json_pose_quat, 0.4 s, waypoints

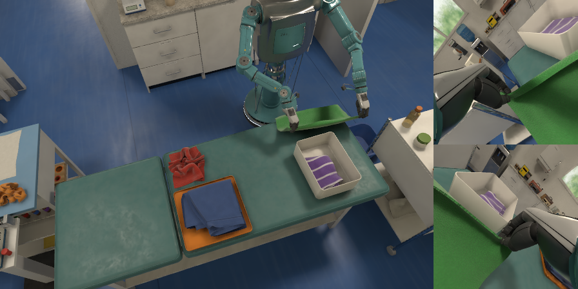R 674 -194 835, 16 0 -99, 99 -1 16, 0, tips 12 45 122, 22 52 125, 3 55 125. L 713 210 836, 16 0 -99, -99 1 -16, 1, tips 8 -42 122, 17 -57 125, 4 -59 125. Base. Camera 1540 -811 2253, -54 10 -84, 29 96 -7
{"right": {"position": [0.674, -0.194, 0.835], "rotation": [0.056, 0.708, 0.702, 0.054], "gripper": 0.000, "thumb": [0.012, 0.045, 0.122], "index": [0.022, 0.052, 0.125], "middle": [0.003, 0.055, 0.125]}, "left": {"position": [0.713, 0.210, 0.836], "rotation": [0.057, -0.702, 0.708, -0.054], "gripper": 0.001, "thumb": [0.008, -0.042, 0.122], "index": [0.017, -0.057, 0.125], "middle": [0.004, -0.059, 0.125]}, "base": [0.000, 0.000, 0.000]}

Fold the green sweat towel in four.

{"right": {"position": [0.643, -0.190, 0.810], "rotation": [0.098, 0.702, 0.699, 0.094], "thumb": [0.019, 0.070, 0.109], "index": [0.019, 0.034, 0.116], "middle": [0.004, 0.044, 0.120]}, "left": {"position": [0.684, 0.213, 0.810], "rotation": [0.097, -0.700, 0.701, -0.096], "gripper": 0.000, "thumb": [0.019, -0.067, 0.110], "index": [0.020, -0.038, 0.116], "middle": [0.004, -0.048, 0.120]}}
